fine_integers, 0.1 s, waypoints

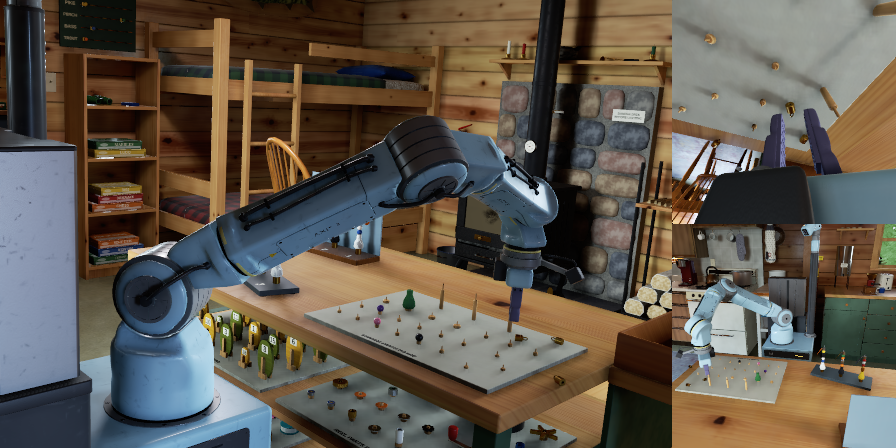R 620 -223 60, -1 0 -100, 82 57 0, 21. Base. Camera -426 -871 432, 67 72 -19, 74 -67 6
62002,-22294,5976,-14469,-27809,-23,2077,0,0,0

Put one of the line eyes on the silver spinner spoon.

62505,-23493,5076,-14482,-27845,-4,2077,0,-59,0
